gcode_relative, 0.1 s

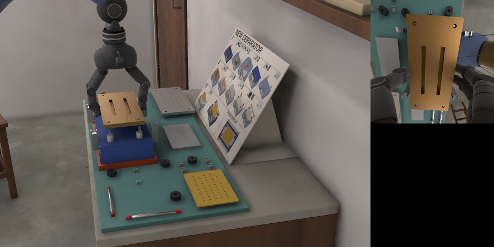R 618 20 131, -1 -1 -100, -100 -4 1, 100, tips 0 -63 177, 15 59 178, -15 60 178. Base. Camera 577 -1286 650, 15 90 -41, 98 -18 -2

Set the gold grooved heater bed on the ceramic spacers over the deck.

G91 G1 X0.1 Y-0.1 Z-1.9 A0.0 B0.0 C0.0 S84.9
